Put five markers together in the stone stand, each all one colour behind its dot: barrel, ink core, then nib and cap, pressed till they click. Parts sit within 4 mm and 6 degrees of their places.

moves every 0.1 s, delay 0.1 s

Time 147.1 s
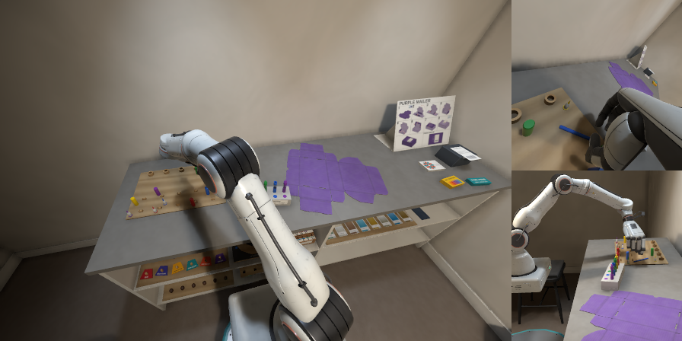C544 R452669411499600500586501551006t525547655i525587657m509562605r486557594l470555584e490565317

R501522499
R501517499
R501511499
R501505499
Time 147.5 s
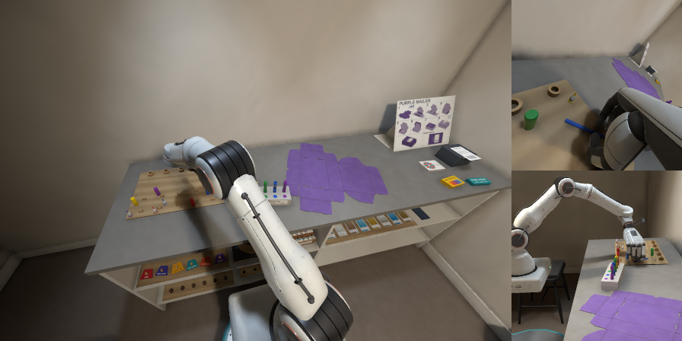C544 R452679411499600500586501551006t525547655i525587657m509562605r486557594l470555584e488569320

hold
hold
Rt500503500i500498500
R501499499t499505500i500495500
hold
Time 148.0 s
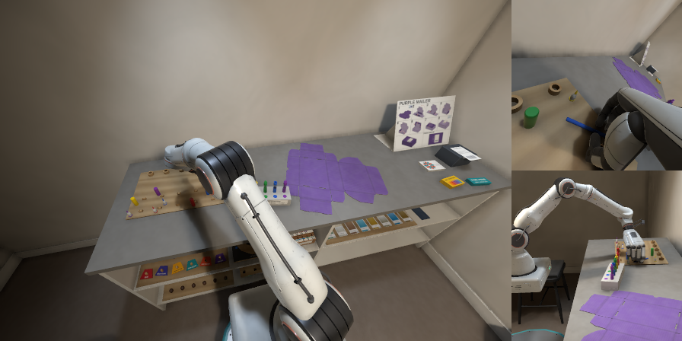C544 R451681411499600501586501551005t525547655i526586656m509562605r486557594l470555584e487569320

Rt499504500i500495500
Rt500503500i500495500
hold
Rt500503500i500495500
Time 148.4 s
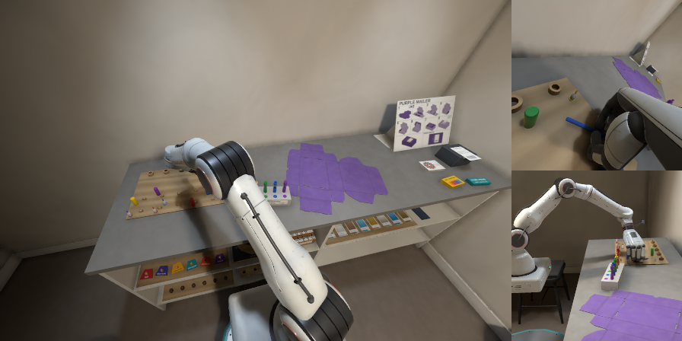C544 R451681411499600501586501551000t524553655i526581656m509562605r486557594l470555584e487569320

Rt500504500i500495500
Rt500499500i500498500
Rt501501499i501498499m500500499r500500499l500500499
R501499499t501502498i501497498m500500496r500500496l501501497
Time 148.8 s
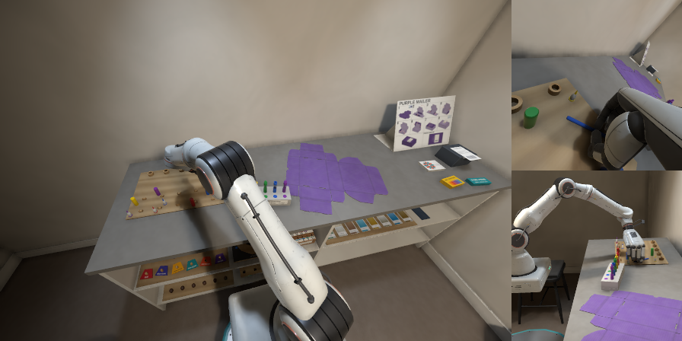C544 R451681411499600501586501551000t524555655i526578657m509562605r486557594l470555584e487569320

R501495499m500500495l501501496
R501491500t500504498i500496498m500500495r500500496l501501496
R501488500m500500495r500500496l501501496
R501486500m500500496r500500496
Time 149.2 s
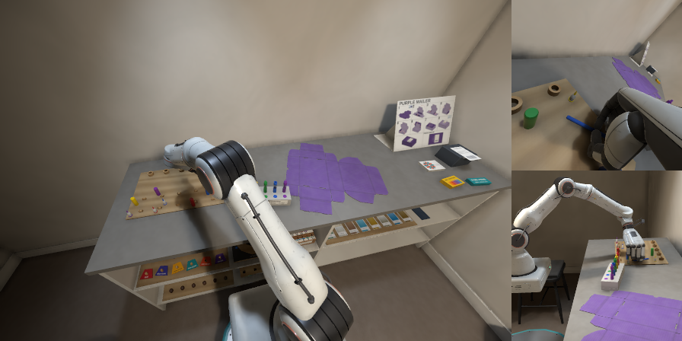C544 R451679411499600501586501551000t525555654i526577657m509562600r486557590l470556580e488569319

R501478500m500500496r500501496l500501497
R501469499m500500496r500501496l500501497
R501466499m500500496r500501496l500501497
R501470499
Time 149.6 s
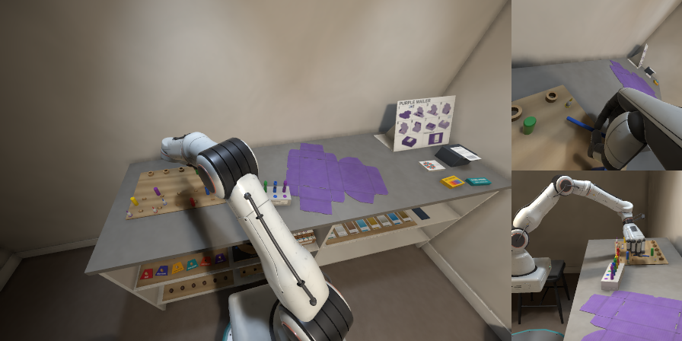C544 R452670411499600501586501551000t524555654i526577656m509562595r486558585l470558576e490565317

R501482500m500501498r499502498
hold
hold
hold
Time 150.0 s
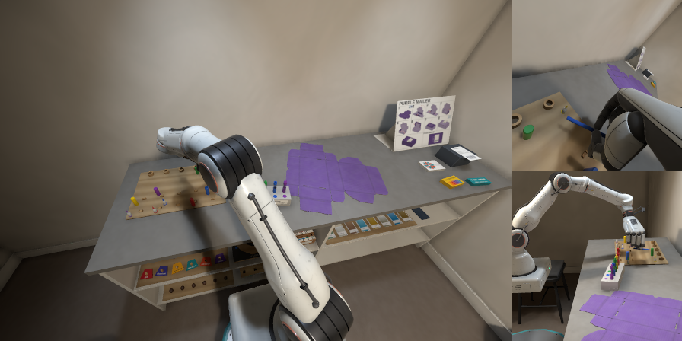C544 R451662411499600501586501551000t524555654i526577656m509563592r486559582l470558574e491563316

R511493497499499499500
R522488494496497497500
R530483493492494495500
R532482492489492492500
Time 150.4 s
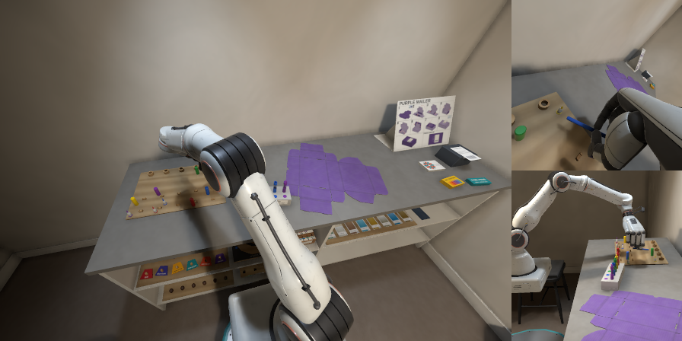C544 R456660410501600498585500553000t524555654i526577656m509563592r486560582l470558574e494560315

R532482492488490490500
R529484493488490489500
R527485494488490489500
R526486494488490488500
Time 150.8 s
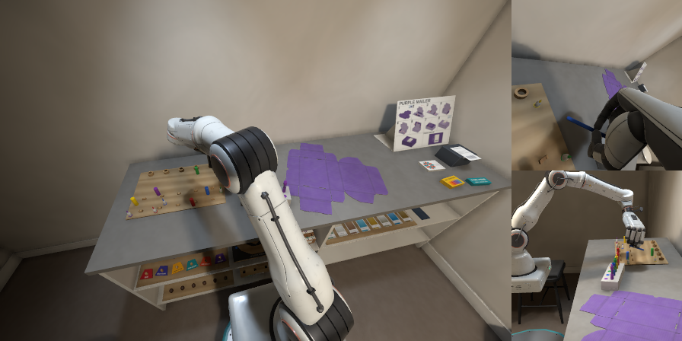C544 R470652406515597483577500564000t524555654i526577656m509563592r486560582l470558574e498557314

R525486493489490487500
R523487493490490487500
R523488493490490487500
R523488493490490486500
